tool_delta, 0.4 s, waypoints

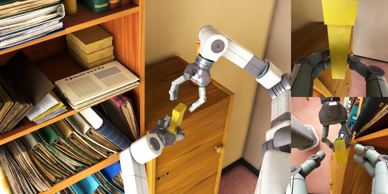R 137 856 1089, -39 90 -19, -76 -20 62, 59, tips 0 -38 145, 12 38 147, -12 38 147. L 111 971 1087, 44 35 83, 84 17 -52, 19, tips 0 17 145, 12 -19 146, -12 -18 146. Camera 2281, 0 61 79, 100 0 0

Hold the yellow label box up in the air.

R498502514510490490485t500508500i500492500m500492500 L501500500500500499485t500484493i500513495m500513495
